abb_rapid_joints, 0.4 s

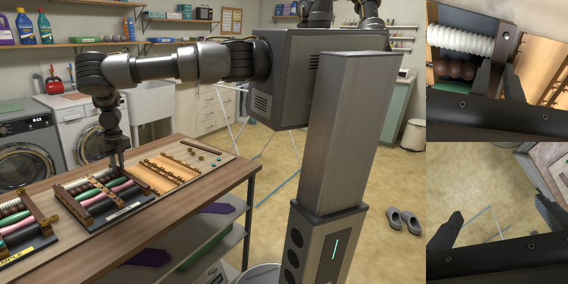R joints 135 33 -90 137 -76 43 -160, 339 -187 453, 0 0 -100, 0 100 0, 110. L joints 77 77 -105 89 -61 -2 -52, 384 607 68, 1 0 -100, 46 -89 0, 20. Torso joints 834. Base. Camera -610 589 582, 85 -34 -40, -36 -93 1
T_ROB_R: MoveAbsJ [135.2,32.7,-90.3,136.8,-76.0,43.1,-160.4], vmax, fine, tool0;
T_ROB_R: g_MoveTo 110.0;
T_ROB_L: MoveAbsJ [76.6,77.5,-105.2,88.8,-61.3,-2.4,-51.6], vmax, fine, tool0;
T_ROB_L: g_MoveTo 20.0;
Set_torso [833.9];
Set_base [0.0,0.0,0.0];

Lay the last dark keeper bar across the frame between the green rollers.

T_ROB_L: MoveAbsJ [76.6,77.5,-105.2,88.8,-61.2,-2.4,-51.6], vmax, fine, tool0;
T_ROB_L: g_MoveTo 35.0;
